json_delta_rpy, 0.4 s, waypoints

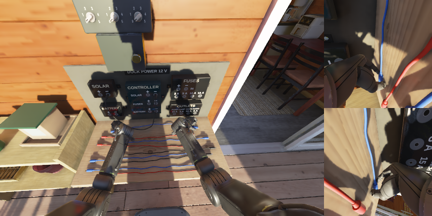R 578 -243 10, -9 -69 -72, 99 -14 0, 11, tips 12 22 105, 12 56 105, 5 36 62, -8 34 55, -18 33 50. L 576 273 11, 2 70 -71, -100 4 0, 12, tips 13 -22 104, 13 -57 105, 5 -37 62, -9 -34 55, -18 -33 50. Base. Camera 134 -4 654, 70 -4 -71, -6 -100 0

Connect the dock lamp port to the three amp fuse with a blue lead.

{"right": {"position": {"x": -0.8, "y": -1.6, "z": -2.4}, "rotation": {"roll": 0.1, "pitch": 0.1, "yaw": 0.0}, "grip": 0.00, "thumb": {"thumb_x": 0.3, "thumb_y": 9.1, "thumb_z": 0.1}, "index": {"index_x": 1.1, "index_y": -10.4, "index_z": 0.2}, "ring": {"ring_x": 0.0, "ring_y": 0.2, "ring_z": -0.1}, "little": {"little_x": 0.2, "little_y": 0.0, "little_z": 0.1}}, "left": {"position": {"x": -0.1, "y": 1.2, "z": -0.8}, "rotation": {"roll": 0.0, "pitch": 0.1, "yaw": 0.0}, "grip": 0.02, "thumb": {"thumb_x": -0.1, "thumb_y": -6.4, "thumb_z": 0.0}, "index": {"index_x": 1.0, "index_y": 8.8, "index_z": 0.2}, "middle": {"middle_x": 0.0, "middle_y": -0.1, "middle_z": 0.1}, "ring": {"ring_x": 0.0, "ring_y": 0.1, "ring_z": 0.0}, "little": {"little_x": 0.2, "little_y": 0.0, "little_z": 0.0}}, "base": {"forward": 0.1, "left": 0.0, "turn_left": 0.0}}
